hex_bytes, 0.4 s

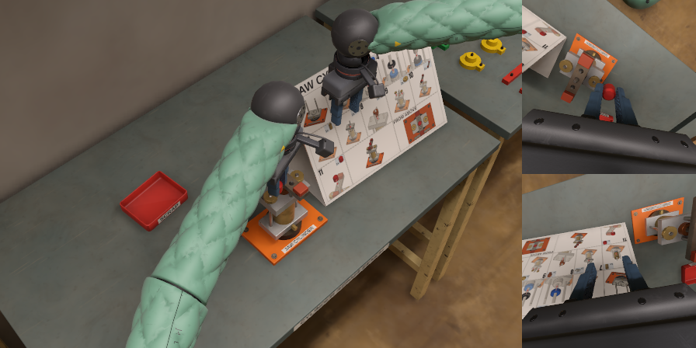R 158 949 892, 0 100 -1, -74 0 -67, 44. L 14 941 702, 0 100 0, -48 0 -88, 21. Base. Camera 2060, -1 79 61, 100 2 0

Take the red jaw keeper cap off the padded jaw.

813AA380480080080099F884A5791A7F0805483FFF800800800
